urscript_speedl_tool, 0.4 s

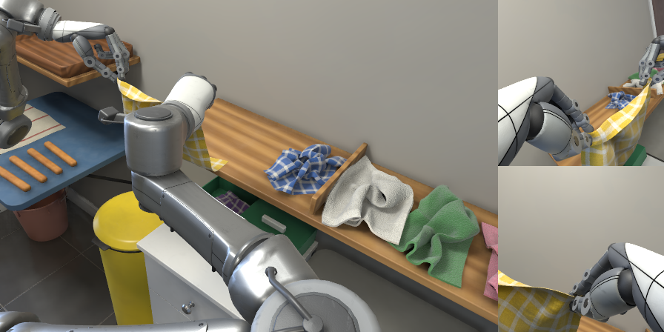R -89 367 661, -5 71 70, 40 -63 67, 0, tips 18 45 135, 26 55 136, 7 51 136, -12 47 60. L -258 364 784, 49 85 -16, -83 40 -40, 0, tips 18 -44 133, 26 -56 135, 7 -55 134, -11 -46 61. Base. Camera 1637, 4 60 80, 100 -7 0

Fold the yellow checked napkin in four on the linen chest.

speedl(in_tool([0.043, 0.007, -0.045, 0.21, 0.11, 0.00]), a=5) # right
rq_move(254) # right
set_thumb([0.000, 0.000, 0.000]) # right
set_index([0.000, 0.000, 0.000]) # right
set_middle([0.000, 0.000, 0.000]) # right
set_ring([0.000, 0.000, 0.000]) # right
speedl(in_tool([0.018, 0.018, -0.055, 0.09, 0.11, 0.07]), a=5) # left
rq_move(255) # left
set_thumb([0.000, 0.000, 0.000]) # left
set_index([0.000, 0.000, 0.000]) # left
set_middle([0.000, 0.000, 0.000]) # left
set_ring([0.000, 0.000, 0.000]) # left
set_base([0.000, 0.000, 0.000])
